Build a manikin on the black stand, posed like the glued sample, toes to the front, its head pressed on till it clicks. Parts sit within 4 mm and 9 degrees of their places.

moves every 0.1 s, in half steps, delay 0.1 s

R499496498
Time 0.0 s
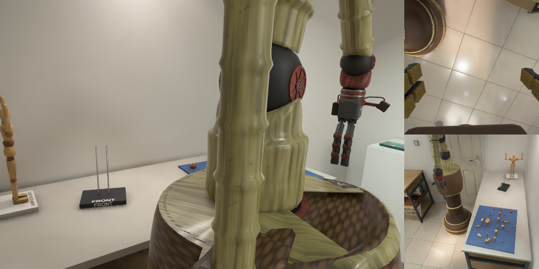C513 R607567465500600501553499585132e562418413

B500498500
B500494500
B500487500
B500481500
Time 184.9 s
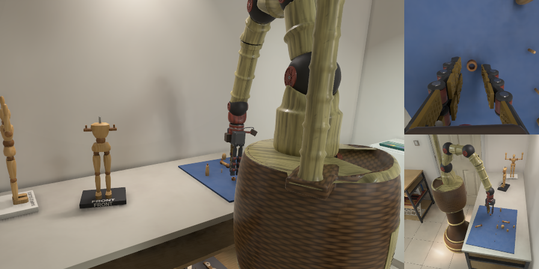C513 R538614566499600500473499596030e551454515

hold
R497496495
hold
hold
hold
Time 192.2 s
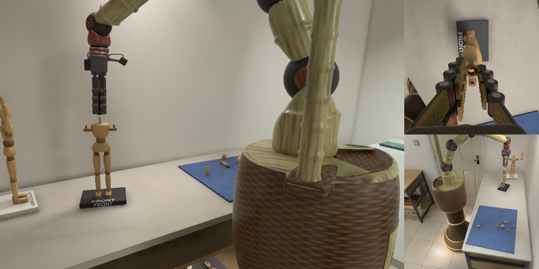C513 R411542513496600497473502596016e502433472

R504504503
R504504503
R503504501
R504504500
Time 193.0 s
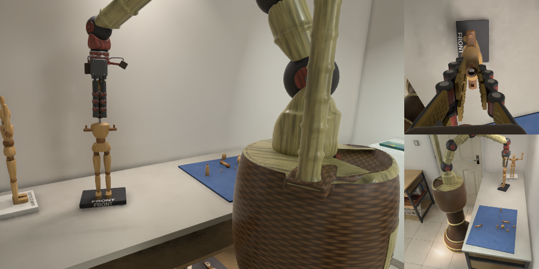C513 R411545513496600497473502596016e502434472

hold
R504508500
R504520500500500500514
R504524500
R503514501
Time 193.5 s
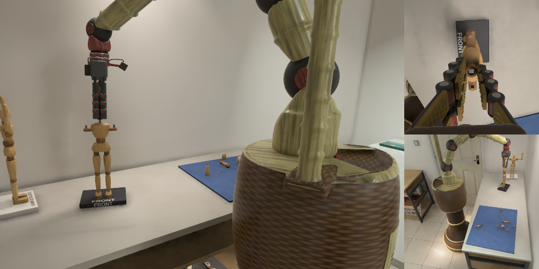C513 R411548513496600497473502596016e500436473

R503504501
hold
hold
hold
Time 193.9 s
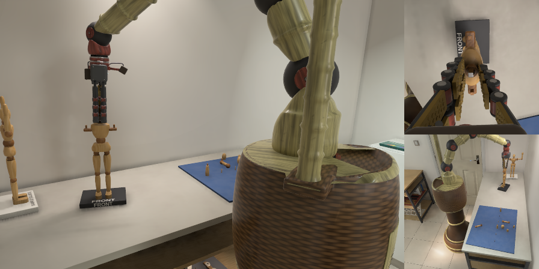C513 R411549513496600497473502596024e500436473

hold
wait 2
R523482506
R547470512
R578474526
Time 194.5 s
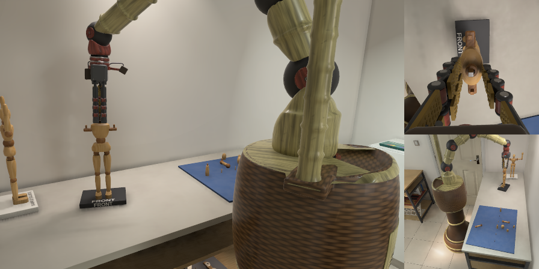C513 R413548514496600497473502596030e504433472

R599494537500504500500
R607516551500510500500
R596528561499512498515
R589534565499514498500
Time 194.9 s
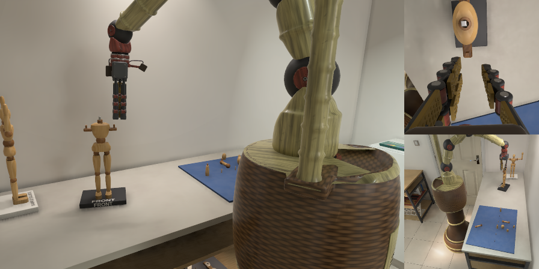C513 R429547521495600498476501597030e512428474

R587538566501514497500
R588536568502516499500
R592536566502516499500
R590534567502516499500
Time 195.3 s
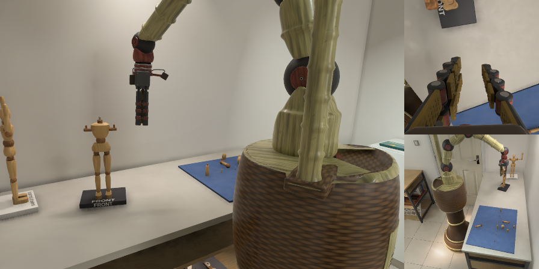C513 R446555534496600498485502599032e518429480

R589536565501516497500
R587536566501516497500
R587538566501514497500
R587536566502514499500
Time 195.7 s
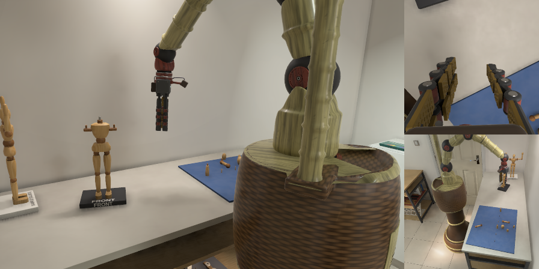C513 R466564550496600498498502600045e525431490

R587536566502516499500
R589536565502516499500
R589536565501516497500
R587536566504516498500
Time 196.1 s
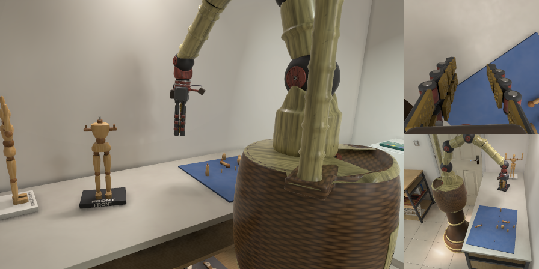C513 R481571562496600498507502600045e530434496

R584536565504516498500
R586536564502514499500
R586534564501514497500
R585534567503516496500
